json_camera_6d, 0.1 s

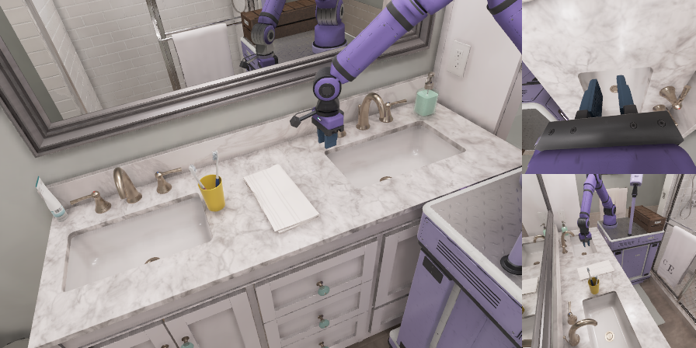R 206 -104 1069, 12 77 63, -42 -54 73, 26. Camera 1669, -12 -77 -63
{"arm": {"position": [0.206, -0.104, 1.069], "rotation": [-0.901, 0.348, -0.257, -0.417, -0.538, 0.733], "gripper": 0.026}}

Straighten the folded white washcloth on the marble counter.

{"arm": {"position": [0.207, -0.105, 1.069], "rotation": [-0.901, 0.353, -0.254, -0.416, -0.531, 0.738], "gripper": 0.026}}
